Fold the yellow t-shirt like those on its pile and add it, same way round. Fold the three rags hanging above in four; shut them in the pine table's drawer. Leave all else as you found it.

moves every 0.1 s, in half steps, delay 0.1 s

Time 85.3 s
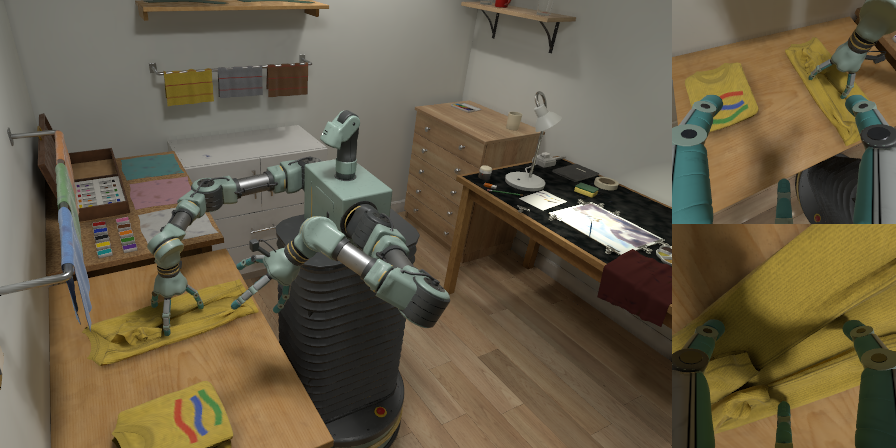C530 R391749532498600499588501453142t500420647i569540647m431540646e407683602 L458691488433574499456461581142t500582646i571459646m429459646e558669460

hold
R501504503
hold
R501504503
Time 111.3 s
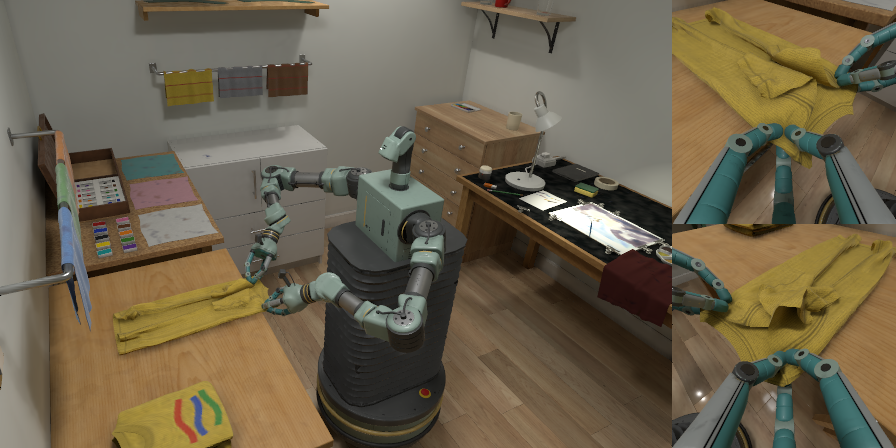C530 R443753584473554420427542553003t500496648i507505649m487508648e449713700 L459753551421554527502458591005t500509649i509496649m491494649e557714486

Rt500518489i479487484m522486486 Lt500481490i477512484m525516484
Rt500526481i469482472m532481475 Lt500473483i468517473m535520472
Rt500528479i467480469m534479472 Lt500471481i466518470m536522469
hold
Rt500527480i468480470 Lt500472481
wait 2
R500490500500502494500 L500490500503498497500
R496482499499506489500e495480496 L497482497508494494500
R491466497498510480500 L491466495516490490500
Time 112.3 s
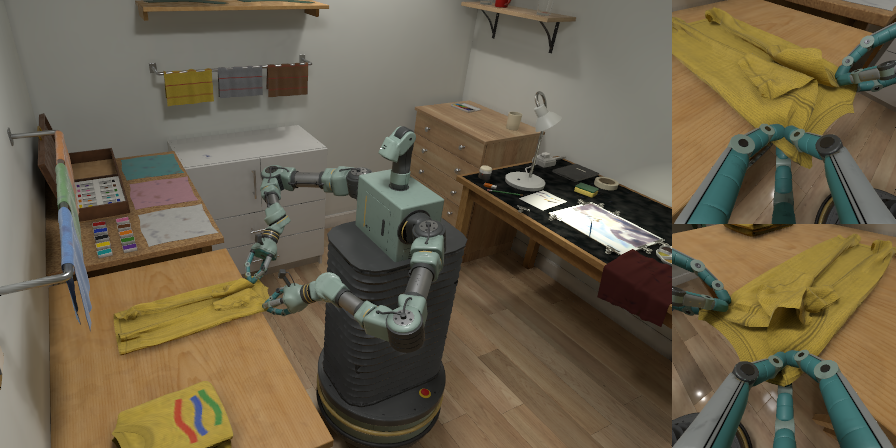C530 R443753584473554420427543554000t500498647i506505648m488508648e449712700 L459753551421555527501457590002t500508648i508497648m491494649e556713486

R485452493498512474500 L484452491521486486500
R480436491497514470500 L478436489527484483500e481448500
R475424487498516468500 L473424487527484482500
R471416486498516468500 L471418486527484482500
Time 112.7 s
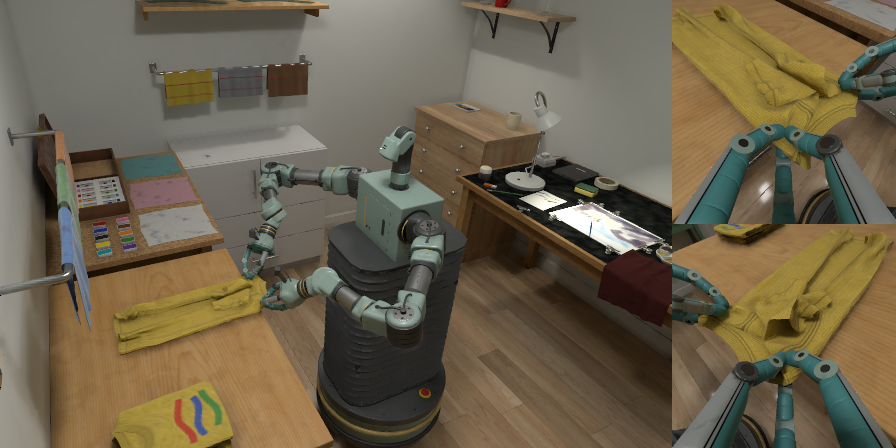C530 R440746583476557421438553558000t500498647i506505648m488509648e448705699 L457746549423557528491447585002t500508648i508498648m491494649e554707486

R469414486498516468500 L468412483527484483500
R469412486498518468500 L468412483526482485500
R470410484495518469500 L467410485526482485500i468513473
R470410484495518471500e495452477 L467410485525482487500
